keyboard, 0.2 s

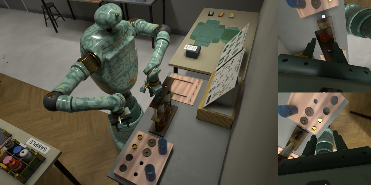R -189 877 598, -1 100 0, -92 -1 -40, 46. L -6 861 783, 0 100 0, -54 0 84, 46. Base. Camera 1234, -8 72 69, 99 11 0

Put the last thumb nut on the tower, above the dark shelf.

R> d24 r4 w23 q5 L> d13 r28 w14 q1
